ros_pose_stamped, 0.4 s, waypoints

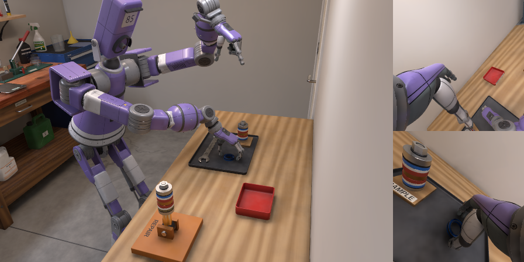R 556 208 23, 1 0 -100, 93 37 1, 65, tips 14 6 124, 21 87 126, 4 87 125, -12 88 122. L 560 192 457, 0 0 -100, -100 0 0, 72, tips 15 12 123, 15 -105 124, 6 -43 75, -10 -40 66. Base. Camera 1219 -839 775, -56 69 -45, 79 61 -4
right_pose: {position: {x: 0.5555, y: 0.2079, z: 0.0229}, orientation: {x: 0.563, y: 0.827, z: 0.002, w: 0.003}}
right_gripper: {position: 0.0653}
right_thumb: {thumb_x: 0.0144, thumb_y: 0.0064, thumb_z: 0.1241}
right_index: {index_x: 0.0210, index_y: 0.0867, index_z: 0.1258}
right_middle: {middle_x: 0.0041, middle_y: 0.0869, middle_z: 0.1253}
right_ring: {ring_x: -0.0124, ring_y: 0.0879, ring_z: 0.1217}
left_pose: {position: {x: 0.5599, y: 0.1922, z: 0.4565}, orientation: {x: -0.706, y: 0.708, z: 0.000, w: 0.001}}
left_gripper: {position: 0.0718}
left_thumb: {thumb_x: 0.0152, thumb_y: 0.0123, thumb_z: 0.1230}
left_index: {index_x: 0.0149, index_y: -0.1054, index_z: 0.1236}
left_middle: {middle_x: 0.0058, middle_y: -0.0435, middle_z: 0.0747}
left_ring: {ring_x: -0.0097, ring_y: -0.0402, ring_z: 0.0662}
base: {forward: 0.0000, left: 0.0000, turn_left: 0.000}

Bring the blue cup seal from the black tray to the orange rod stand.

right_pose: {position: {x: 0.5553, y: 0.2083, z: 0.0155}, orientation: {x: 0.563, y: 0.827, z: 0.002, w: 0.002}}
right_gripper: {position: 0.0657}
right_thumb: {thumb_x: 0.0146, thumb_y: 0.0061, thumb_z: 0.1241}
right_index: {index_x: 0.0210, index_y: 0.0868, index_z: 0.1258}
right_middle: {middle_x: 0.0040, middle_y: 0.0867, middle_z: 0.1253}
right_ring: {ring_x: -0.0125, ring_y: 0.0878, ring_z: 0.1217}
left_pose: {position: {x: 0.5599, y: 0.1923, z: 0.4564}, orientation: {x: -0.706, y: 0.708, z: 0.000, w: 0.001}}
left_thumb: {thumb_x: 0.0150, thumb_y: 0.0120, thumb_z: 0.1231}
left_index: {index_x: 0.0148, index_y: -0.1057, index_z: 0.1241}
left_middle: {middle_x: 0.0065, middle_y: -0.0439, middle_z: 0.0751}
left_ring: {ring_x: -0.0095, ring_y: -0.0403, ring_z: 0.0669}
